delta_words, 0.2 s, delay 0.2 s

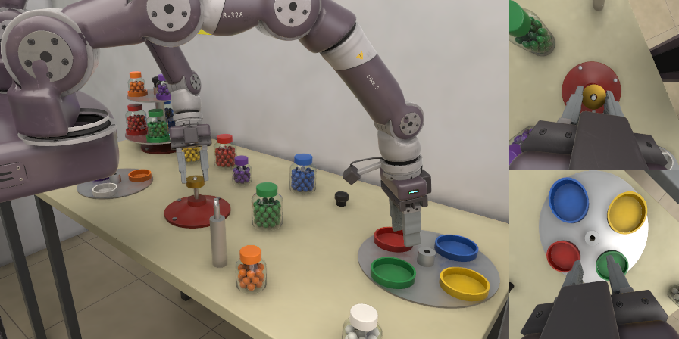R 276 418 700, 17 99 1, 8 0 -100, 46. L -151 401 936, 9 91 -39, -98 1 -21, 41. Base. Camera 493, -1 38 93, 100 2 0

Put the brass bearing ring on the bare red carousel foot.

R right 14 down 1 near 2 tipaway 1 ccw 17 tipright 3 L left 1 down 34 tipaway 0 close 10 B500500500
